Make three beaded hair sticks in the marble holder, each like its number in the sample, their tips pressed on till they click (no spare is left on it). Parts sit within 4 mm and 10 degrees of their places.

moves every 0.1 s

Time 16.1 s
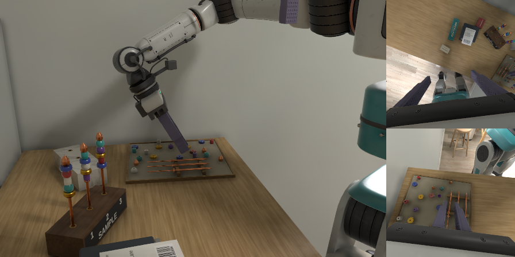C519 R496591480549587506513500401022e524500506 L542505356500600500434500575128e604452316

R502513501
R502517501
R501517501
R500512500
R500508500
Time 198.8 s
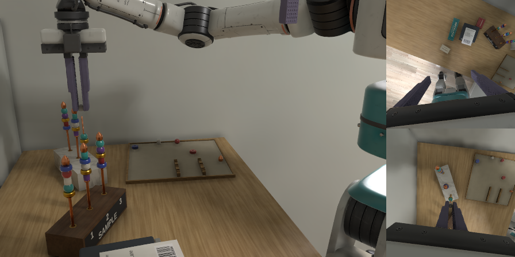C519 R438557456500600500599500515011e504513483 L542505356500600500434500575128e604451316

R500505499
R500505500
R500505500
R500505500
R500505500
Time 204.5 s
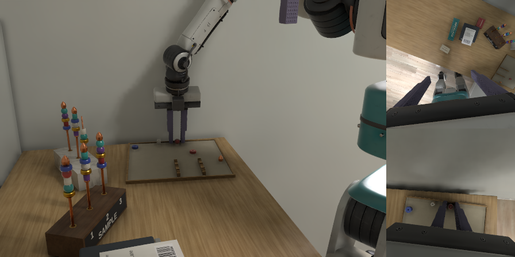C519 R489600520497597525599500512024e539477511 L542505356500600500434500575128e604452316

hold
hold
hold
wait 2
R500491500
R500481499
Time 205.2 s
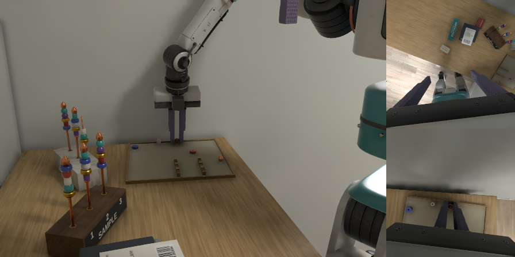C519 R489599520497597526599500512015e539476511 L541505356500600500434500575128e604452316

R497472495
R491466489e513488501
R483465480500499500500e507495501
R477468471
R473471466
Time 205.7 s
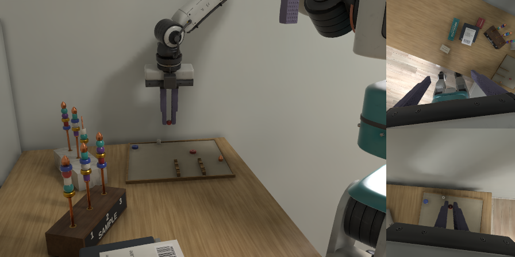C519 R483581512496597526599501513015e543472511 L542505356500600500434500575128e604451316

R472472465
R472472465
R473472465500499500500
R473470467
R474467468
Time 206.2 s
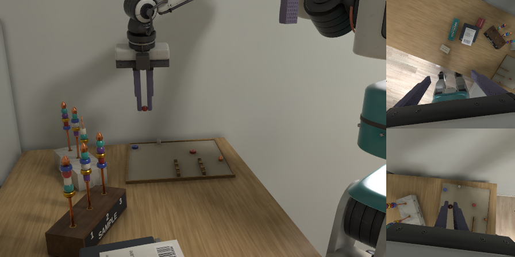C519 R468565493496597526599500513015e534477508 L542505356500600500434500575128e604451316

R477464471
R479463474500499500500e478524493
R477473473
R474486470501499501500
R477497473
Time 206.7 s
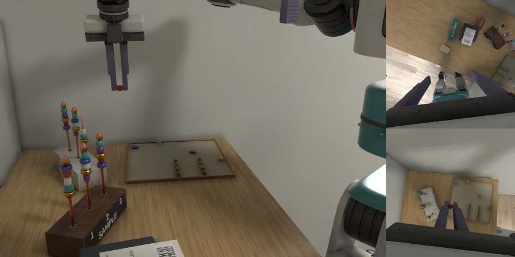C519 R455550477496597525599500515015e519494502 L542505356500600500434500575128e604451316

R483502479500500500500e474550475
R485504481e480527477
R485504481e483510479
R484504480501499501500e485505480
R481505477e484506476
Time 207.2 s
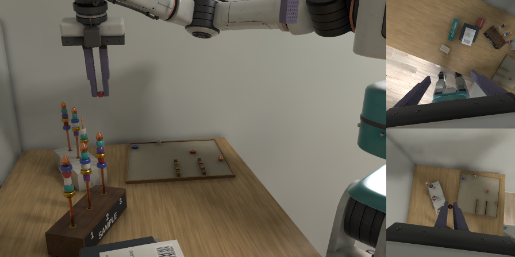C519 R446551466497597525599500515015e508509490 L542505356500600500434500575128e604451316

R479505474e482505471
R482504478e486501476
R488503485
R494502493
hold
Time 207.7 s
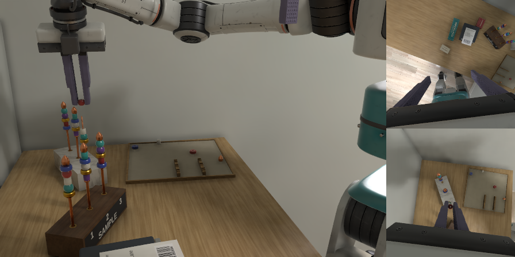C519 R439553457496597526599500515015e501510479 L542505356500600500434500575128e604452316

hold
hold
hold
R500502500
R500504500
R499505500
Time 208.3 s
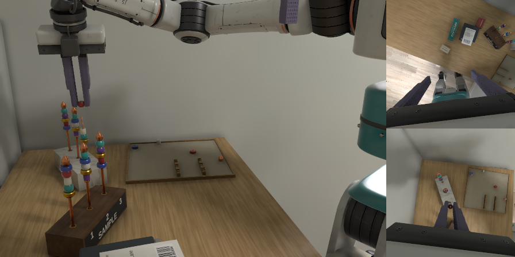C519 R438554457496597525599500515015e501510479 L542505356500600500434500575128e604452316

R499505500
R500505499
R500505499
R500505500
R500505500
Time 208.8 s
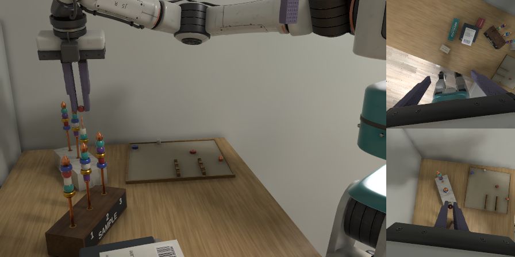C519 R438557457496597526599500515015e502511479 L542505356500600500434500575128e604452316

R500505500
R500506500
R500506500
R500505500
R500504500
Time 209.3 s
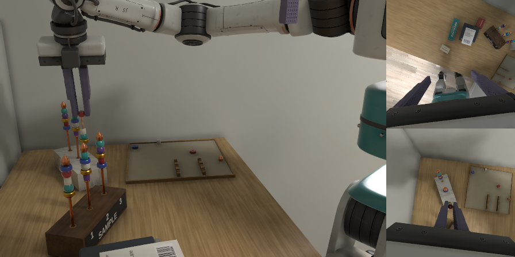C519 R438560457496597525599500515015e502512480 L542505356500600500434500575128e604452316

R500504500
R500503500
hold
hold
hold
R500507500
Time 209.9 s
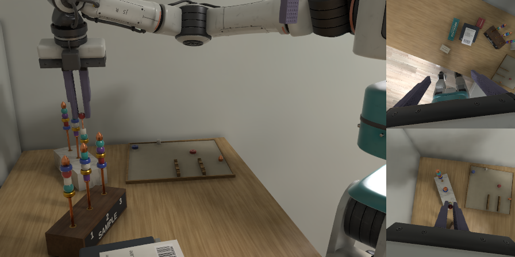C519 R438561457496597525599500515015e502512480 L542505356500600500434500575128e604452316

R500514500
R501514501
R500510500500500500513
R500505500
hold
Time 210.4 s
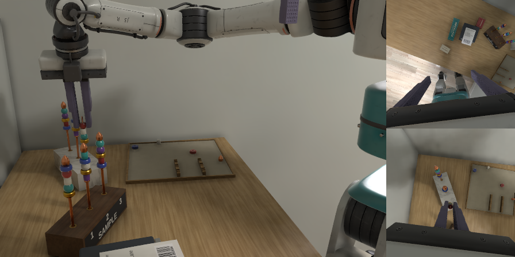C519 R438567457496597526599500515015e503513480 L542505356500600500434500575128e604452316

hold
hold
hold
R500498500
R500491500
R500481501
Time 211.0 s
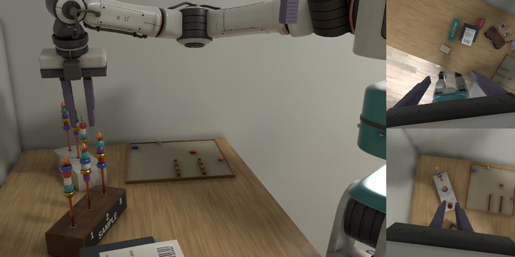C519 R438565457496597526599500515028e503513480 L542505356500600500434500575128e604452316

R502470505500499500500
R505465513500498500500
R511474529499497500500
R516490542498495499500
R518510546497494499500
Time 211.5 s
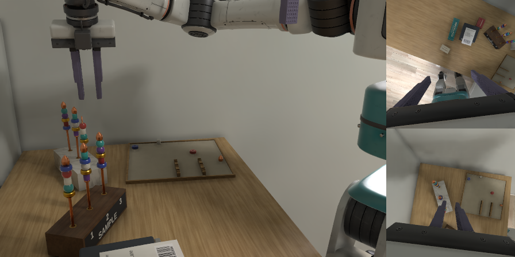C519 R443552468495597524598500520028e508507490 L542505356500600500434500575128e604452316

R517525543497494499500
R516533541497494498500
R515535539497495498500
R514536539497495499500
R515536539497494500500
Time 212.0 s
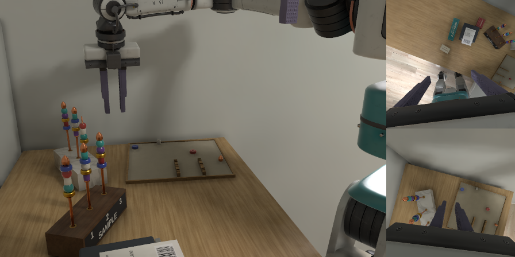C519 R451569491494598518595500531028e524493506 L542505356500600500434500575128e604452316

R515535539497494499500
R514535538498495499500
R511535531498495500500
R508534522498496500500
R505527511498497499500
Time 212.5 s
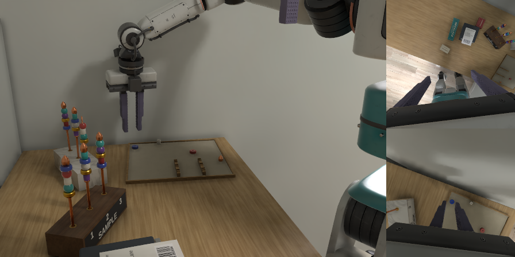C519 R458588508494599514592500540028e529489509 L542505356500600500434500575128e604452316

R502520504499498499500
R500510501500499500500
R500503500
hold
hold
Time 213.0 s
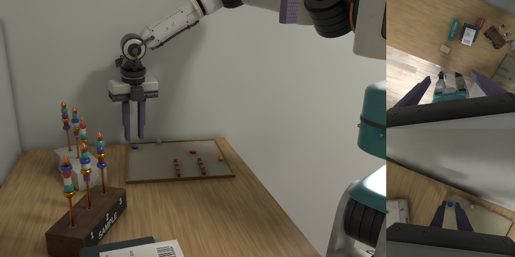C519 R459594509494599512591500542028e528490508 L542505356500600500434500575128e604452316

R500507500
R501514500
R501515499
R500511499
R500506500
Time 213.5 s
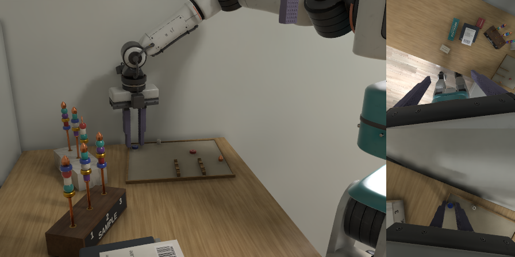C519 R459599509494599513591500541028e526492507 L542505356500600500434500575128e604452316

hold
hold
R500500500500499500486
hold
hold
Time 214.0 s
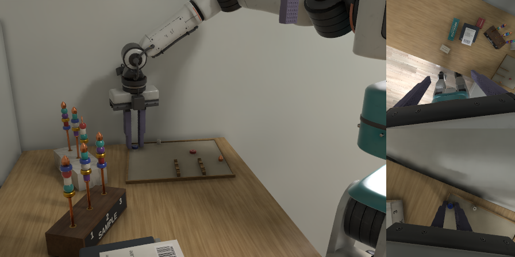C519 R459600509494599512591500542019e526492507 L542505356500600500434500575128e604452316

R500500500
hold
R500500500500500500495
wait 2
R500491500
R499480499500499500500
R497469494500496500500e510493506
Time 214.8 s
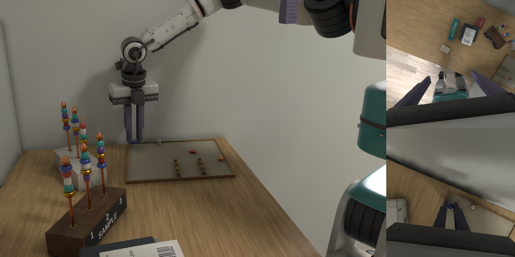C519 R458594509494599513590500544019e527491508 L542505356500600500434500575128e604452316

R495462487500494500500
R491460477500492500500
R487462469500491500500
R485463464500491500500
R485463463500491499500
